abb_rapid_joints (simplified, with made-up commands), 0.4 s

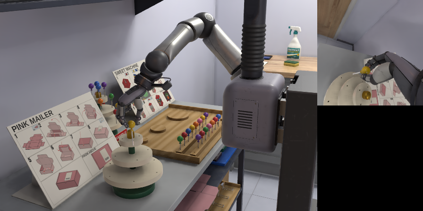R joints 136 13 72 113 100 45 -125, 372 164 279, 0 0 -100, 68 74 0, 18, tips 12 22 104, 20 53 105, 4 51 105, -8 36 47. Torso joints 826. Base. Camera -163 1025 676, 43 -84 -32, -90 -44 -3
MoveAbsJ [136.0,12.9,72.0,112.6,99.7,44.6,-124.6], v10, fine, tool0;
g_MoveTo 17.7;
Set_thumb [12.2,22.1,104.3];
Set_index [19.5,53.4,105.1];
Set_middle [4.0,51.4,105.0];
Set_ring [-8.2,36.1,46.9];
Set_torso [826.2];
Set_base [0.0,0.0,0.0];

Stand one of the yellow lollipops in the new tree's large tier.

MoveAbsJ [133.0,7.4,62.8,117.0,82.5,36.0,-108.7], v200, fine, tool0;
g_MoveTo 2.7;
Set_thumb [13.5,40.2,99.1];
Set_index [18.9,46.3,103.0];
Set_middle [4.2,40.9,100.2];
Set_ring [-8.2,35.3,47.5];
